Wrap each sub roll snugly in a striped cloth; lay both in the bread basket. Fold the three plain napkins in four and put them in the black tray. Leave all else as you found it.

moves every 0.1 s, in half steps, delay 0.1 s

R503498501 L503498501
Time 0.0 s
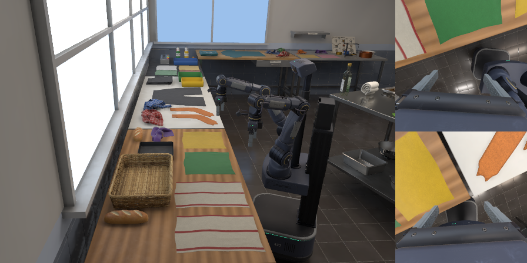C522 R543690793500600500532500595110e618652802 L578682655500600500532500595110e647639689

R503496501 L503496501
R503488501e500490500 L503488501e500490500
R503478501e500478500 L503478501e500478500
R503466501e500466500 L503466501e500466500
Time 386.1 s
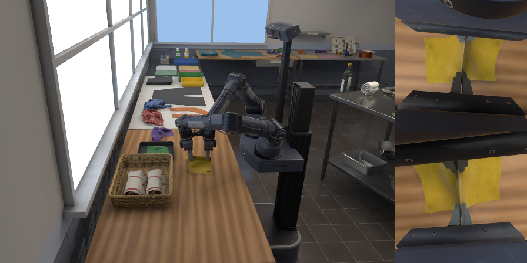C522 R518714662499600500499500600003e559611714 L496713663521598500501500400003e544637616

hold
hold
hold
hold
R501490502 L503490501
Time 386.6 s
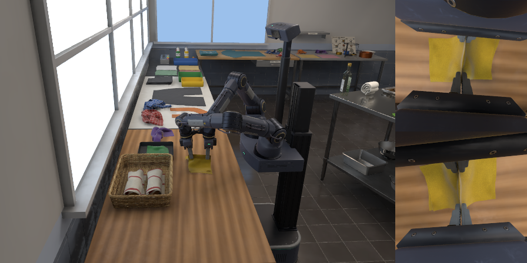C522 R518712662499600500499500600003e559611714 L496712662521598500501500400003e544637616

R502480503 L503482501
R504468502 L502470503
R502460503 L502462503
R501452502 L502452503
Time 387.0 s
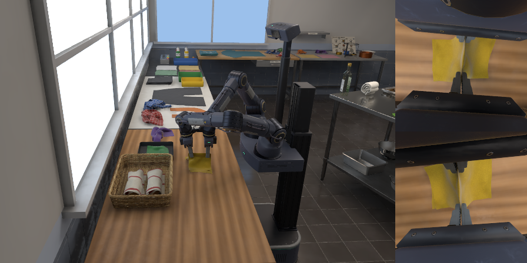C522 R518707662499600500499500600003e561608716 L496707662521598500501500400003e545634616

R502448503 L502446503
R502444503500496500500 L502444503500498500500e506482506
R502444506500492500500 L502444503498492501500e506484506
R504442514500488500500 L503442505499486498500
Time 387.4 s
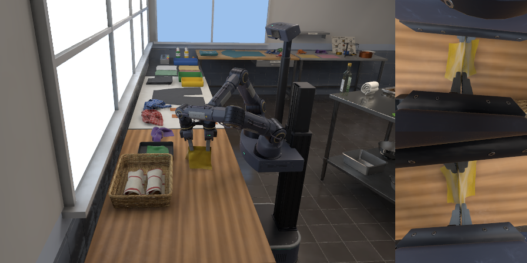C522 R518696663499600500497500600003e563605720 L496696663521598501502500400003e547629617

R505446523500482500500 L505442508499482498500
R503458527500478500500 L505456508500478500500
R500474526500476500500 L504472510499474503500
R498484527500472500500 L503482508501472502500
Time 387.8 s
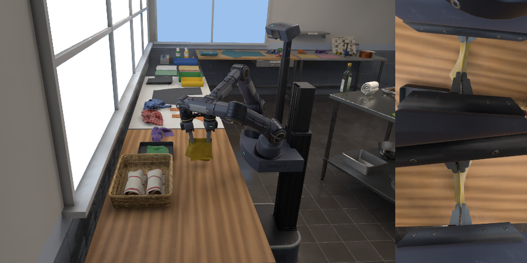C522 R518686667499600499483500599003e564600726 L496686664521598503517500401003e549624618

R497488525500472500500 L503486508501474502500
R495490529501472502500 L503490508500472500500
R494490528501472502500 L503492508500472500500
R492492529501470502500 L504490510501470502500
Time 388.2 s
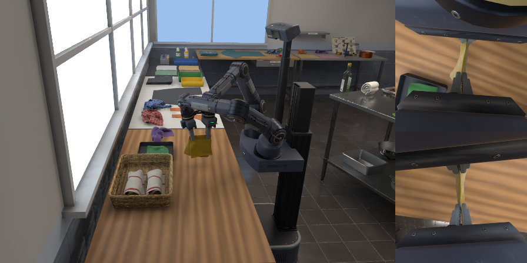C522 R517684672498600500464500593003e563598732 L496684665519598508537500407003e551622618

R492494529501470502500 L503492508499472503500
R490492530501472502500 L501492509499472503500
R489494531500472500500 L501492509501472502500
R489494531500470500500 L502494511500472500500
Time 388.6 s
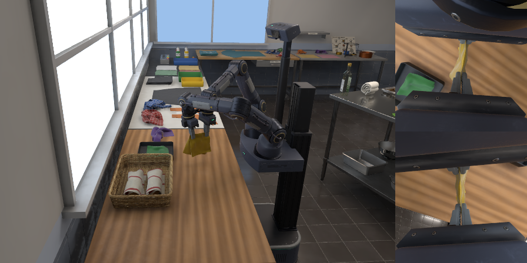C522 R515683678497600500444499583003e561597737 L496682667515598512555501417003e554619618

R488496529499472503500 L502496511500472500500
R488496529499472503500 L502494511501472502500e505496497
R486496530501470502500 L501494509501472502500
R485496529501470502500 L499496510501470502500
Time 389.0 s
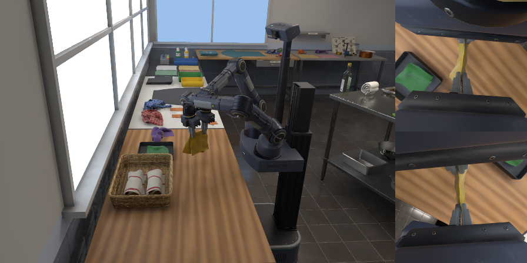C522 R512682684496600499428498569003e560596742 L496681668512598515571502430003e555618617

R487496527501472502500 L499498513499472503500
R484496527500474504500 L499496513500474504500
R479496530503472508500 L497494514503474508500
R474496531504472510500 L492496514504474510500
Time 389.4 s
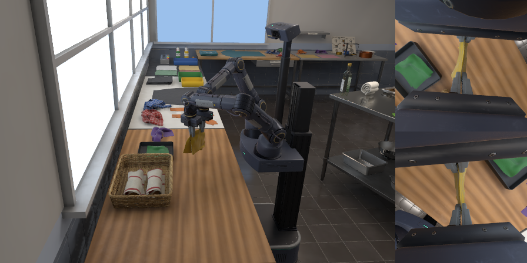C522 R508682690494600499415496553003e559595747 L496681671506598518584504446003e558615618

R472496530503474512500 L489496516503474512500
R467498530503474512500 L487496517503474512500
R464498530505474511500 L486496519502474511500
R461496527505474511500 L482496521502474511500
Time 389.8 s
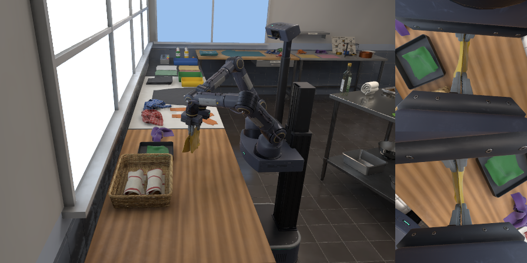C522 R501681696486599499407487534003e558595751 L493680674494598520592513464003e560612619

R458496527503474512500 L480496520503474512500
R458496524502474511500 L481496519505474511500
R457498522503474512500 L480496517505474511500
R457498518503474512500 L477496517503474512500
